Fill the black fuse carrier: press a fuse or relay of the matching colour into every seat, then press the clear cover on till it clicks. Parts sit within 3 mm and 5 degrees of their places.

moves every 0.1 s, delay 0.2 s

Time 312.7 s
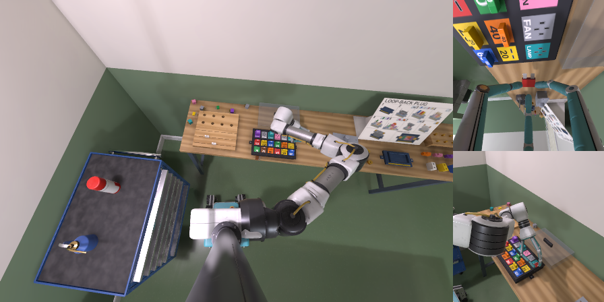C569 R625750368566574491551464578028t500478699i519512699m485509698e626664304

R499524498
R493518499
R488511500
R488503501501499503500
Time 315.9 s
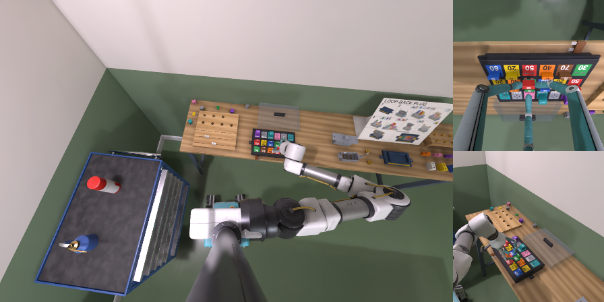C569 R587753354506589546420477555028t500478699i519512699m485509698e644661260

hold
R498502499496500500500
R497505499493500500500
R497507500
R498507500496500500500
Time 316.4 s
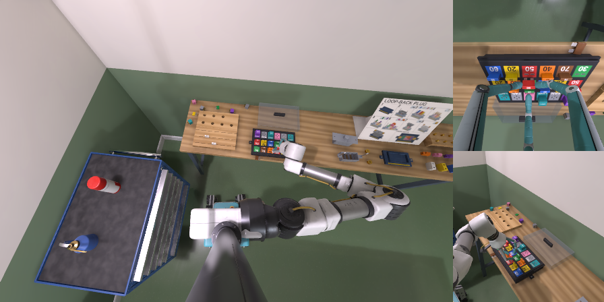C569 R586754354505590544419478555028t500478699i519512699m485509698e644661261

R499506500
hold
R499503500
R499502501
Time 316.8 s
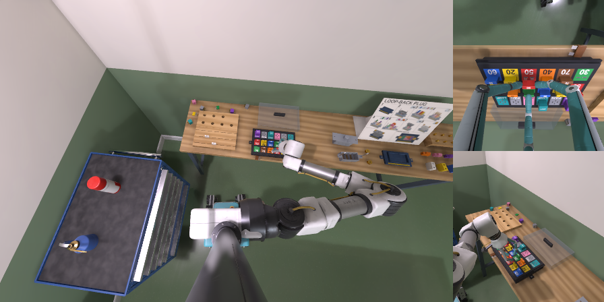C569 R586756354505592540419480556028t500478699i519512699m485509698e643662264

R499502500
R499501500
R499502499t500504499i498495499
R499502499
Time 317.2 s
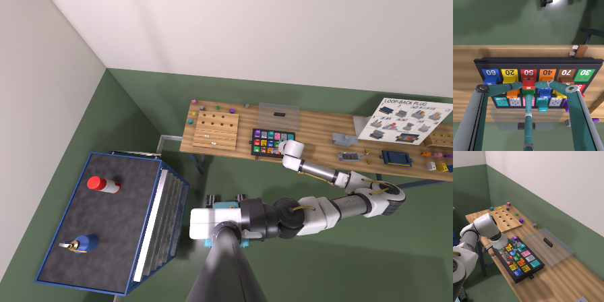C569 R586758354505592540419480556028t500478699i519512699m485509698e643662264

R499502498
hold
hold
hold
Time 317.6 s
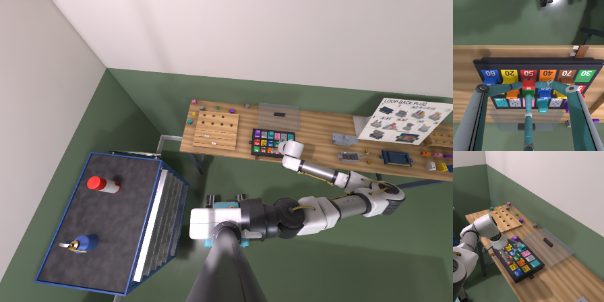C569 R586758354505592540419480556028t500479699i519512699m485509698e643662265

Rt500505499i496494499m502498500
Rt500509497i490491497m508495497
Rt500513496i486489495m511494496
R499501499i487488495
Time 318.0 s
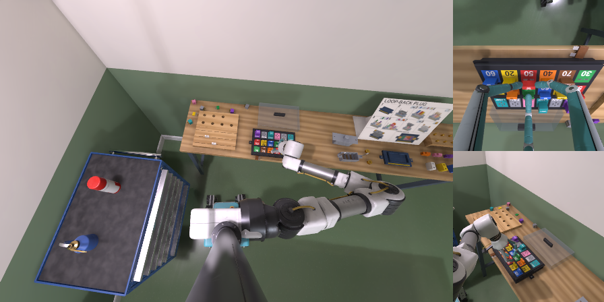C569 R586758354505592540419480556025t500479699i519512699m488507697e643662265

R499502500t500511497i487486495
R499503499
R499505499
R499505499
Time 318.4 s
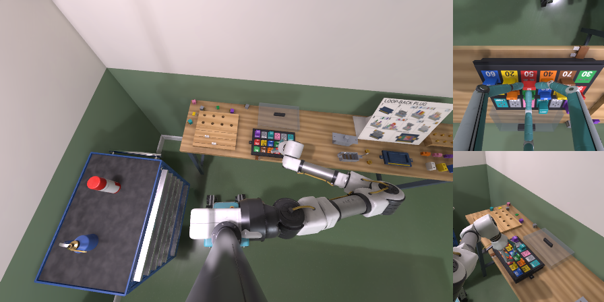C569 R586759355505592540419480556018t500481698i518513699m495503694e643662265

R499505500
Ri489485495
hold
hold
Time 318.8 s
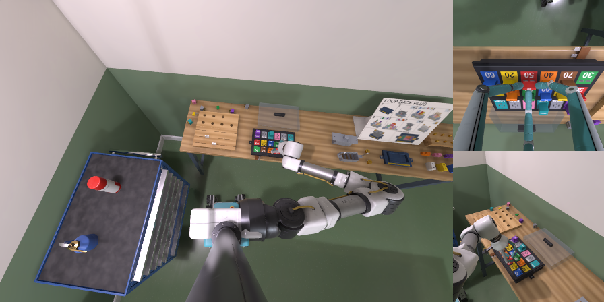C569 R586760355505592540419480556018t500481698i518513699m495503694e643663265

R499502499t500508498i491489497
R499501499t500503499i497496499m501500500
R499500499t500499500i501500500m499500500
R499499499i501500500m499501500
Rt500498500i501500500m498501500
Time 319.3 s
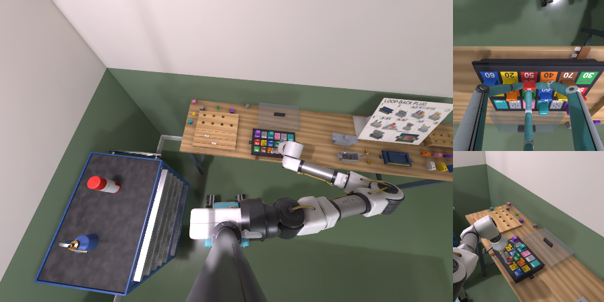C569 R586760355505592540419480556020t500480698i519514699m495503695e643663265

R498497500
hold
hold
R499495499499500500500
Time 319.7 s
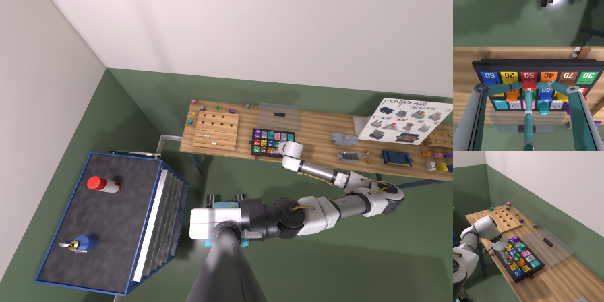C569 R586760354505592540419480556023t500478698i519514699m493504695e643663265

R499492499498500500500
R499489500495500501500
R499487501491500501500
R499488502487500502500t500501500e498492514
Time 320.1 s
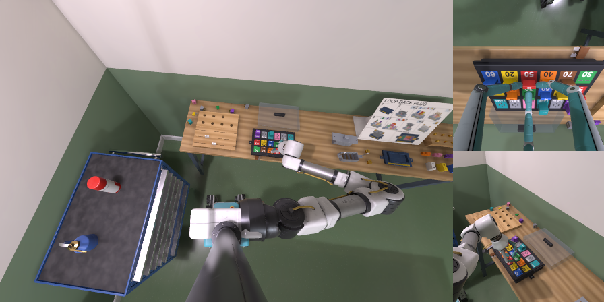C569 R586758354505592538419481556024t500478698i520514699m493504695e643662265

R499489502485500502500m499501500
R499493502484500502500t500500501i500499500m491505503
R499496501485500502500t500498501i500498501m489506504
R498498500489500501500t500498501m490505504
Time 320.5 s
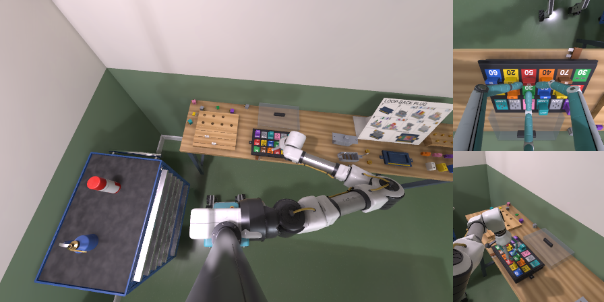C569 R586756354503597526420487558024t500479698i520514699m493505695e642661269

Rm494503502
R498498499i501500500
Ri501500500
Rm499501500
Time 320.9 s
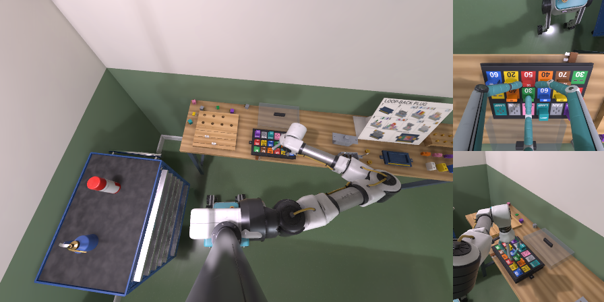C569 R586755354501599514420493559034t500477699i520512700m480511699e641660275

hold
Rt500505500i495497500m505497500
R499500499t500510500i491494500m509495500
R499501499t500509497i488493496m511493496
R499502499t500500501i499499500m501500500
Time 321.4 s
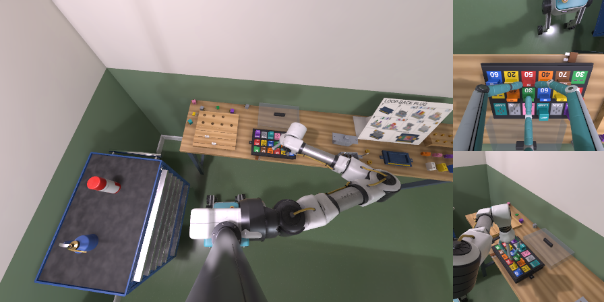C569 R586755354502599514420493560024t500482699i516509700m484509699e641660275

Rt500499501i500500501m499500501
Rt500514496i483490494m516491494
R499502499t500502500i499500500m500500501
R500505499t500506498i493496497m507496498
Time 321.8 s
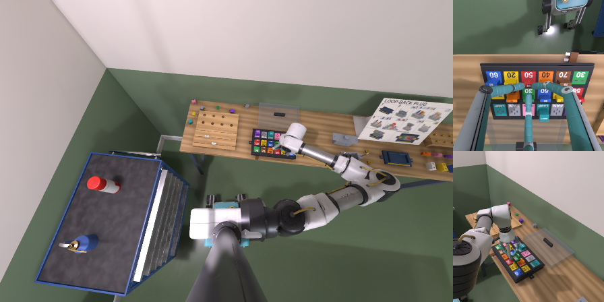C569 R586756354502599514420493560016t500485699i512507699m488507699e641660275

R500509499t500495503i506504503m494504503
R499512498i505503502
R498512497t500494503
R498512497t500495502i506504503
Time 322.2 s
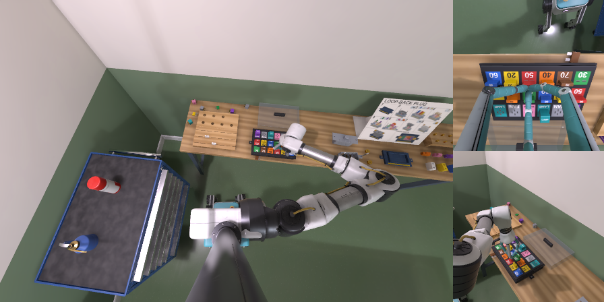C569 R587757354502599514420493560004t500491698i506503697m492505698e641661275

Rt500494502i506503502
Rt500492503i507503503
hold
Rt500491503i508504503
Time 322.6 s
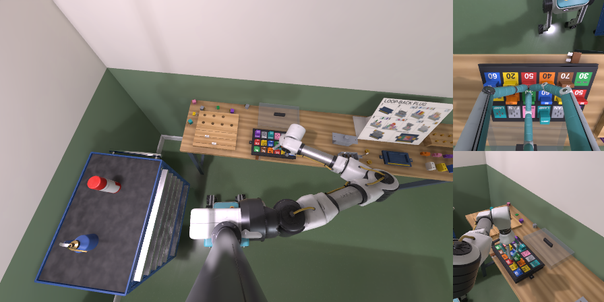C569 R587759355502599515420493560008t500491698i508505698m489506699e641661277

R499506498t500487504i512506504m497502501
R499499498t500479504i518510504m493504501
R500489498t500471503i525514503m488507500
R500481498500500500500t500472502i525514502
R499473500t500496499i511506500
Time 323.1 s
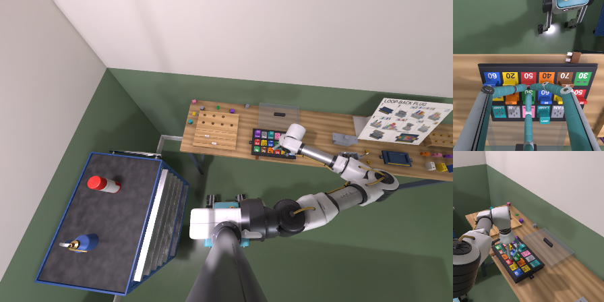C569 R587758355502599515420493560017t500486699i512507699m486508700e641661276

R498477499t500508499i496497499
Rt500511499i491495499
Ri492496499
hold
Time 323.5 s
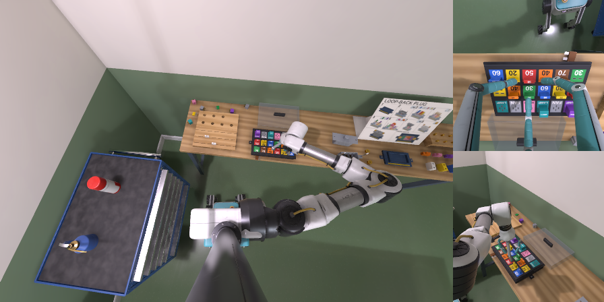C569 R586752354502599515420493560053t500466700i532518700m476514700e641660274

hold
hold
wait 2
B506504500
B517511500
